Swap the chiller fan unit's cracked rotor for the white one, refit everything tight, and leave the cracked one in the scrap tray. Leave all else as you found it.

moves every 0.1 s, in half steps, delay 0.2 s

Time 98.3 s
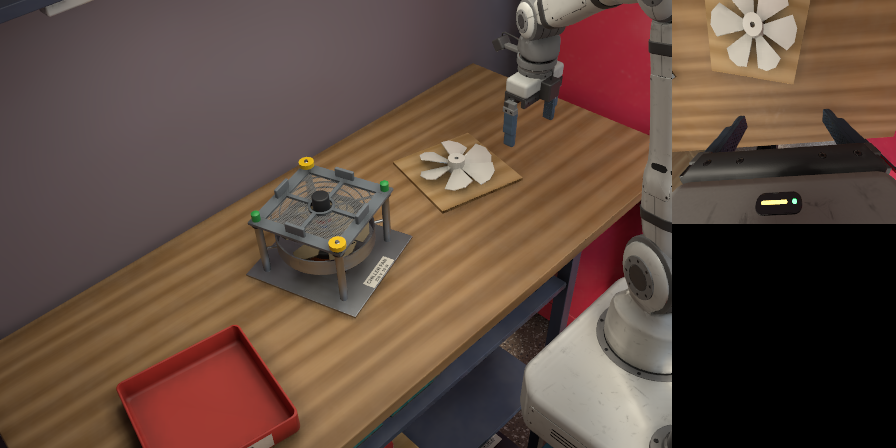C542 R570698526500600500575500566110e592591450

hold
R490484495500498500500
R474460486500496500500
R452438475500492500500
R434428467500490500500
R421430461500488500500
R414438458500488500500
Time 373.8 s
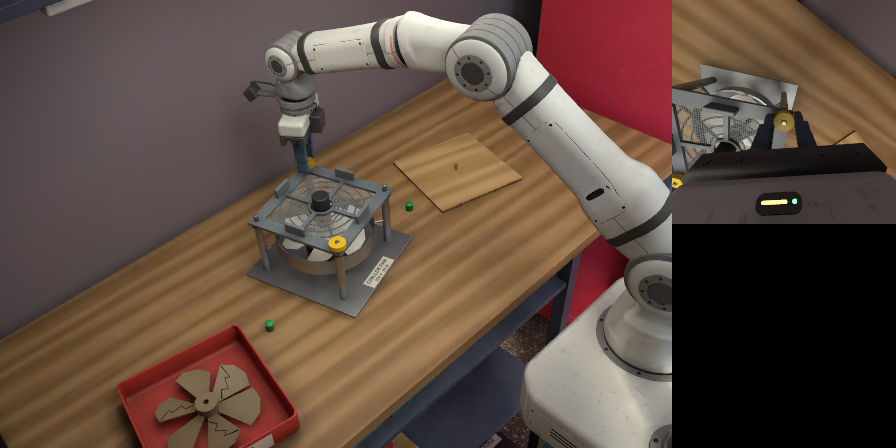C542 R462701515500600500551500586028e537621465

R501500497500608500500
R501500497498610501500
R500500496498610501500
R499500496498610501500
R499500496498610501500
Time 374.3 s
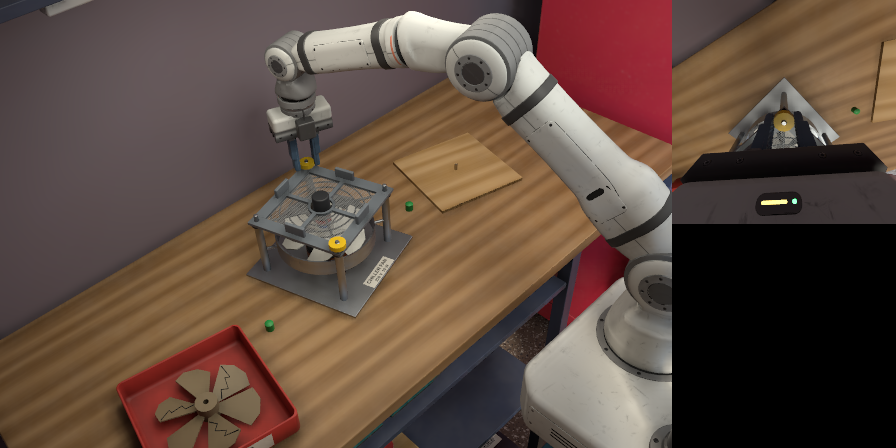C542 R462701515500600500600500506028e537621465

R499500496500586500500
R499500496500544500500
hold
hold
R499500496498516501500
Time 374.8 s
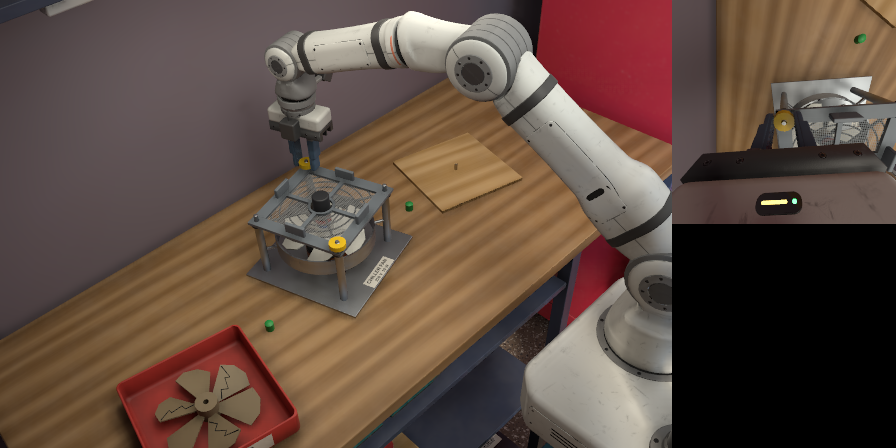C542 R462701515501600500586500449028e537622465

R499500496498532501500
R499500496501538502500
R499500496500538500500
R499500496500540500500
R499500498498540501500
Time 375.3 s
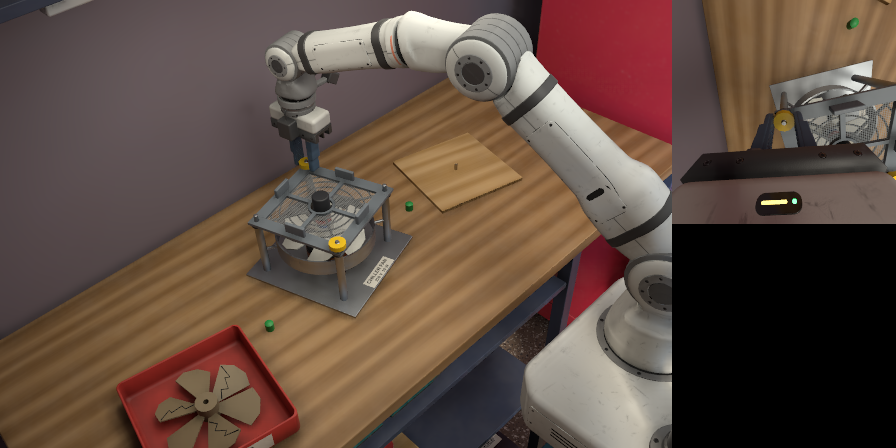C542 R462701515500600501573500432028e537621465

R499500498500538500500
R499500498500538500500
R499500498500540500500
R499500498500542500500
R499500498500540500500
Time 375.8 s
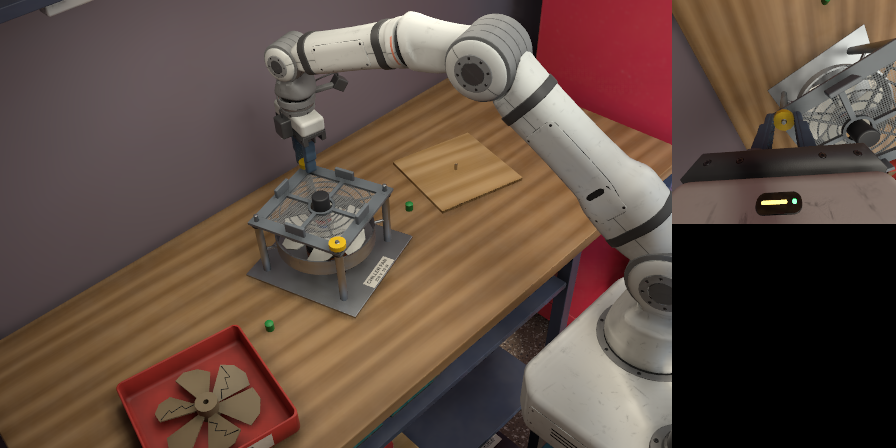C542 R462701515500600500545500411027e537622465

R501500497500538500500
R501500497498530501500
R501500497498522501500
R501500497500516500500
R500500500500498500500
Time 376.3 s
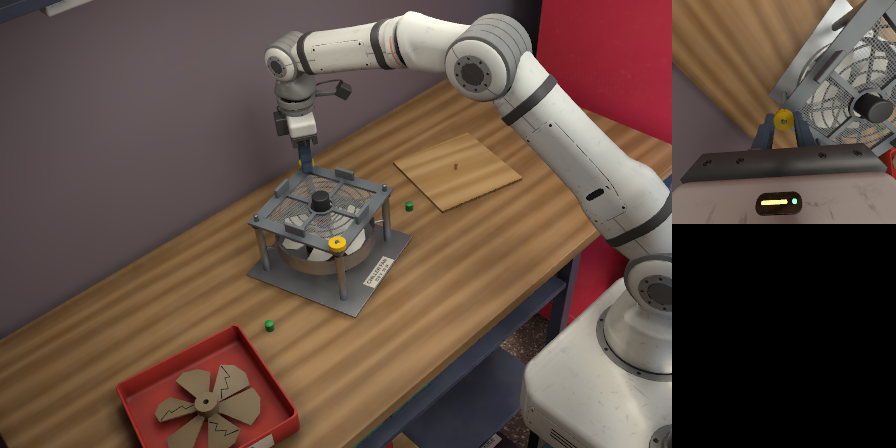C542 R462701515500600500515500401027e537621465

hold
hold
hold
hold
R500500500500510500500
R500500500500520500513
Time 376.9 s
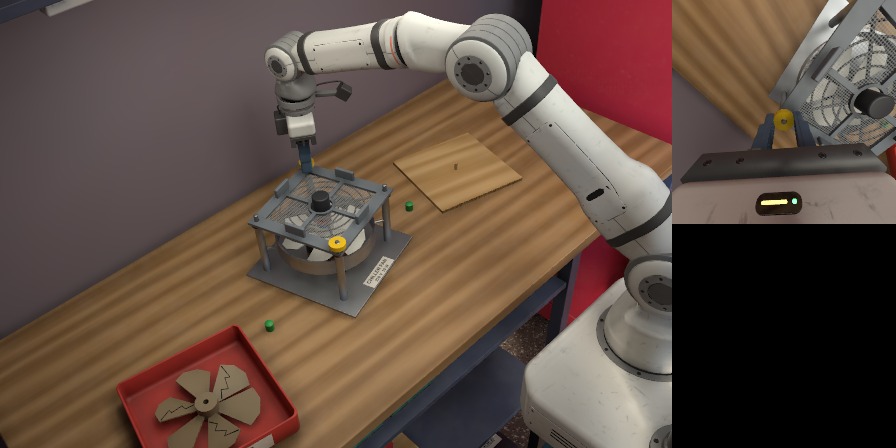C542 R462701515500600500515500401027e537622465

R500498500500518500500
hold
hold
R502500499
hold
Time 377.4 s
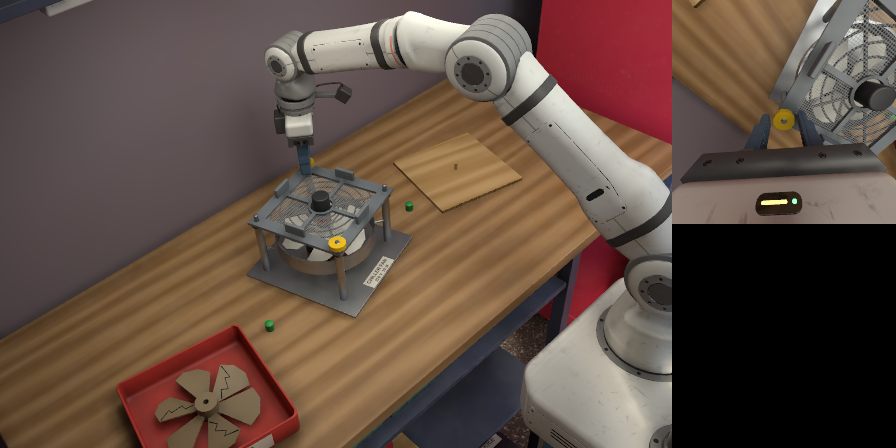C542 R462701515500600500505500400040e537622465

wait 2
R502476499500490500490
R506454500500480500500
R525452499500466500500
R548470501500452500500
R574486504500436500500
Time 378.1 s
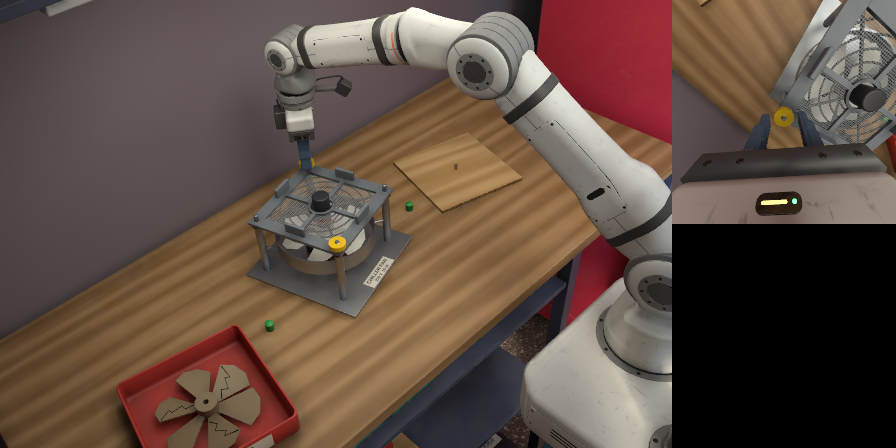C542 R463695515500600500515500401035e540619464

R594494506500422500500
R604498504500414500500
R607500505500412500500
R607504505499410498500
R604512504499410498500
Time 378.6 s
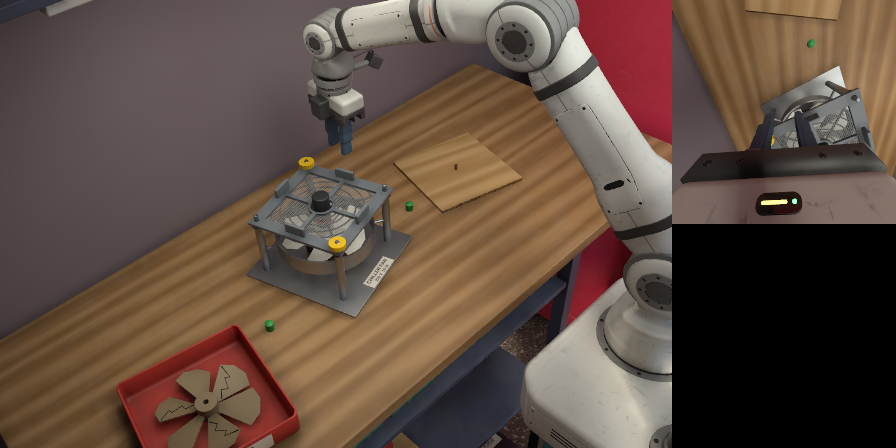C542 R487693516499600500577501436030e556605460

R593534504500410500500
R579558505502412499500
R555582503502412499500
R530594501499412498500
R511594502499418498500
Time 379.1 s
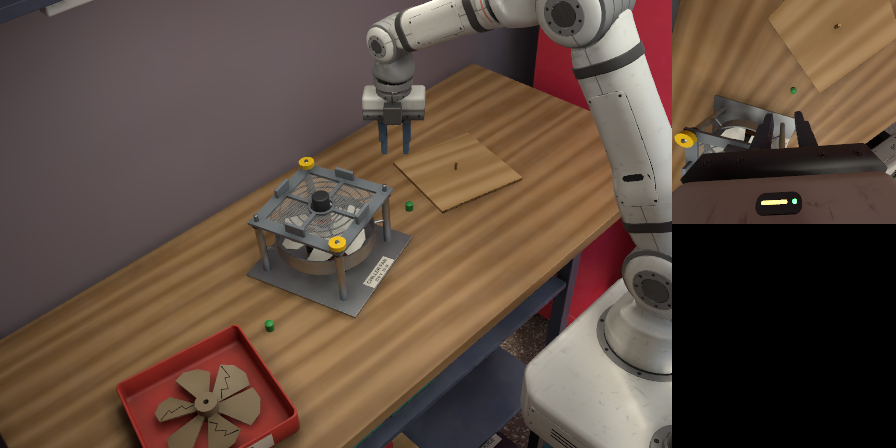C542 R510704517499600500599501511030e566600459

R503584501502428499500
R500566500502442499500
R501550497500458500500
R500530500500474500500
R500514500500488500500
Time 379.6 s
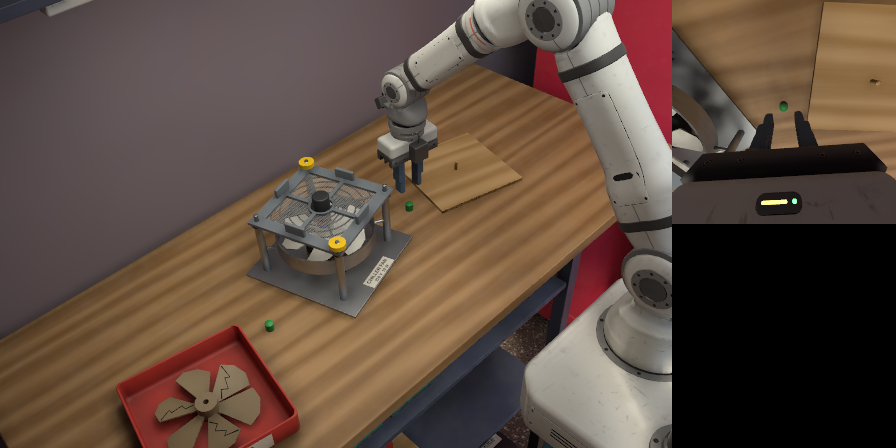C542 R511723518500600500578500562030e560606465

hold
hold
hold
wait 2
R500516500
R501532497
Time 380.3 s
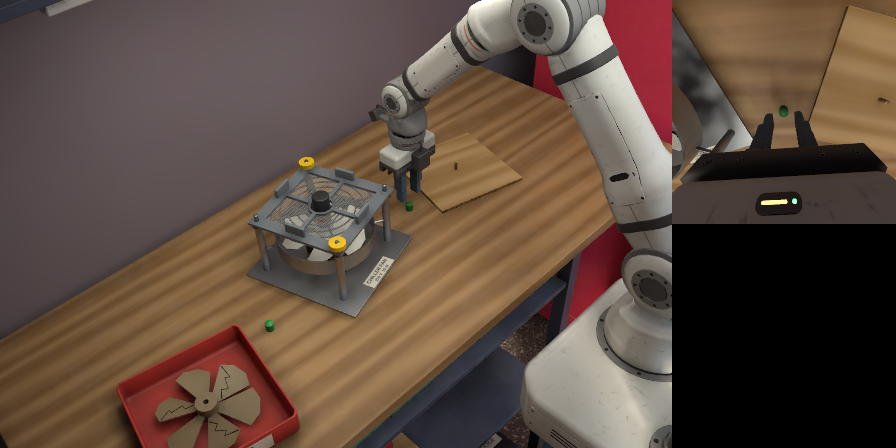C542 R511726518500600500573500569030e559607466

R501538497
R500530500
R500520500
R501512502
hold
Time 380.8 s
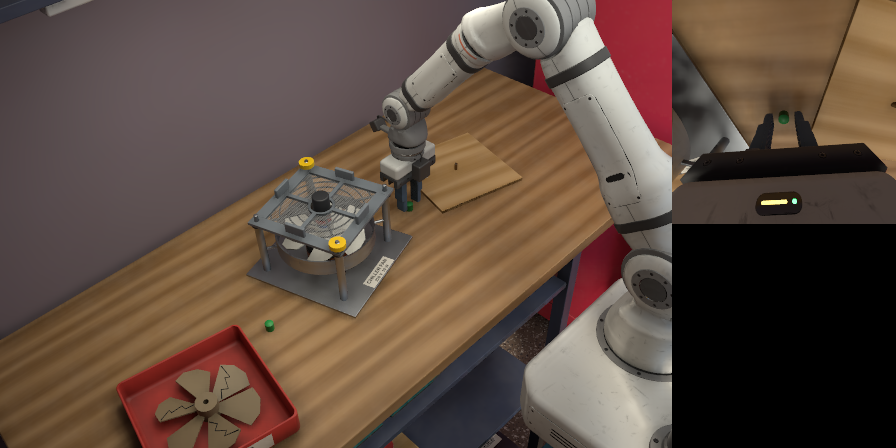C542 R511734517500600500573500568030e557610469

R500502500
R500500500500500500478
hold
hold
hold
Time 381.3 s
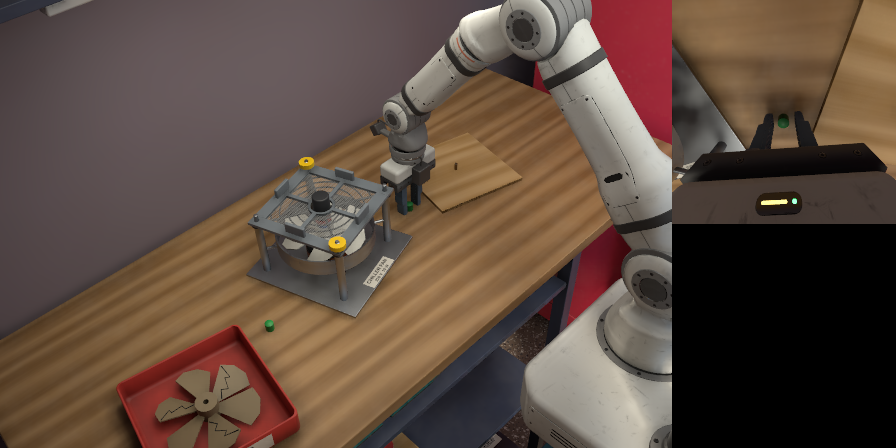C542 R511734517500600500573500568028e556610469

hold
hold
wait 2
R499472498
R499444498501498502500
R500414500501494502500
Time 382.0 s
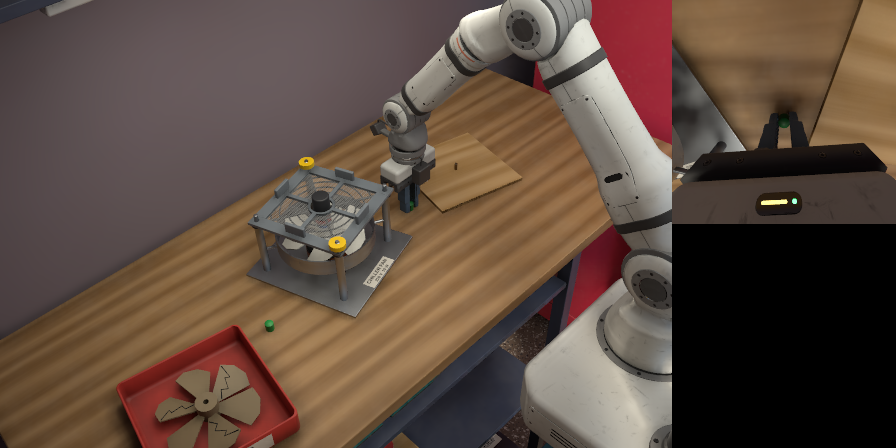C542 R511734517500600500573500568015e557610469

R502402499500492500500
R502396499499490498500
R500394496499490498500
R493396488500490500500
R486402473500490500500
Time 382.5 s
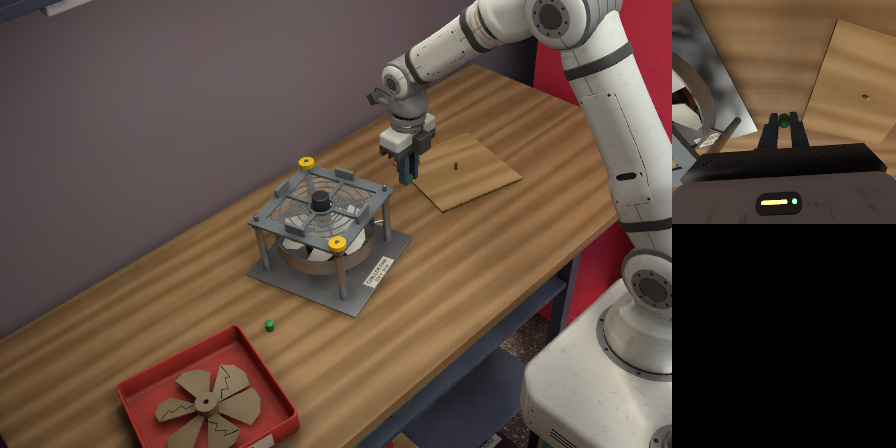C542 R511711517500600500568500573015e565601459

R475420450500490500500
R464440432500490500500
R461468423498490501500
R462486427498492501500
R468496442498494501500
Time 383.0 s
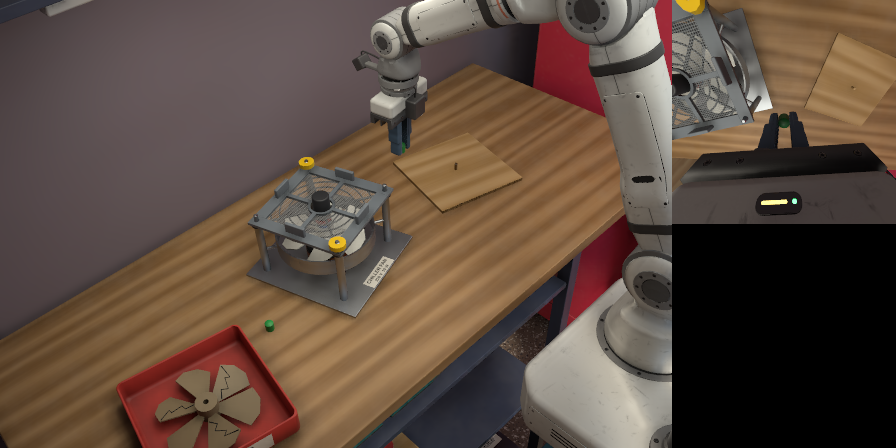C542 R504689504500600501561500579015e570595448

R475498456500494500500
R486502473
R495502487
R499500496
hold
